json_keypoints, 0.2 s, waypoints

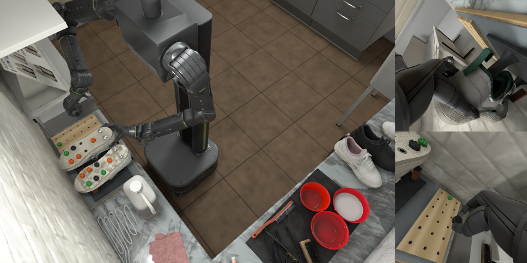R 427 -206 160, -1 1 -100, 99 -16 -1, 7, tips 13 26 104, 13 54 105, 5 37 54, -9 34 49, -18 33 45. L 390 -25 128, 100 -3 7, 3 100 -1, 68, tips 14 7 104, 18 -71 106, 4 -76 106, -10 -77 103, -23 -76 92. Base. Camera 463 710 1271, -32 -37 -87, -76 65 0
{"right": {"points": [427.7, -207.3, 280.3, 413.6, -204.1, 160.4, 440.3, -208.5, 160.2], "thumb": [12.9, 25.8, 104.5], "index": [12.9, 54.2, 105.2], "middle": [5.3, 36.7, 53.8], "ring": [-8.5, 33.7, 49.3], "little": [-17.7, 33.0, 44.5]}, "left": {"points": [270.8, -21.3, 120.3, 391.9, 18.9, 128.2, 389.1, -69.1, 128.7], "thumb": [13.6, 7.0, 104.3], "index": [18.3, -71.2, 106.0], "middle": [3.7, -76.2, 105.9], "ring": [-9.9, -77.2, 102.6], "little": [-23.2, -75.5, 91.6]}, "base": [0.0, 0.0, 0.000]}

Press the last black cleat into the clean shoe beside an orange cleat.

{"right": {"points": [441.2, -167.3, 330.5, 428.5, -165.1, 210.8, 448.5, -164.9, 210.3], "thumb": [14.4, 37.9, 101.0], "index": [14.9, 42.7, 101.5], "middle": [5.3, 37.6, 52.5], "ring": [-8.4, 34.6, 47.9], "little": [-17.5, 33.8, 43.9]}, "left": {"points": [271.3, -21.1, 120.7, 392.1, 11.6, 128.5, 389.7, -61.7, 128.9], "thumb": [11.6, -24.8, 106.2], "index": [17.0, -52.9, 103.3], "middle": [3.0, -66.0, 105.3], "ring": [-10.1, -72.3, 102.8], "little": [-23.8, -73.7, 92.1]}, "base": [0.0, -0.1, 0.000]}
